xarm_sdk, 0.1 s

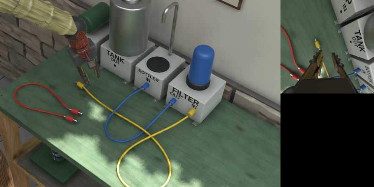R 542 -269 83, 26 -9 -96, 75 -61 26, 32. Camera -573 -788 1229, 68 20 -71, 34 -94 7
arm.set_servo_cartesian([541.5, -268.7, 82.8, 164.8, -5.5, 52.1])
arm.set_gripper_position(209)

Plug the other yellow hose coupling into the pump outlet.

arm.set_servo_cartesian([543.3, -240.4, 66.0, 176.8, -9.5, 63.2])
